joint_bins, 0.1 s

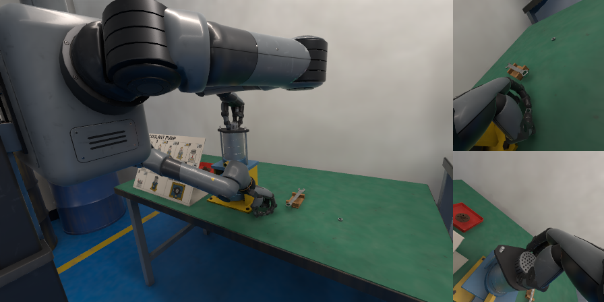R joints 76 45 -71 113 48 -84 82, 576 11 326, 0 -1 -100, 100 5 0, 39, tips 17 16 124, 26 72 125, 6 71 124, -14 43 56. L joints 39 4 -76 66 3 -54 69, 522 -148 -1, 1 1 -100, -94 34 -1, 1, tips 17 -33 107, 25 -56 108, 6 -45 63, -14 -42 57. Torso joints 680. Base. Camera -94 -499 456, 74 61 -27, 62 -78 -8

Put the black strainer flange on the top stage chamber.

128 127 128 127 128 128 128 64 128 128 128 128 128 128 128 128 128 128 128 128 128 128 128 128 128 128 128 0 128 128 128 128 128 128 128 128 128 128 128 128 128 128 128 128
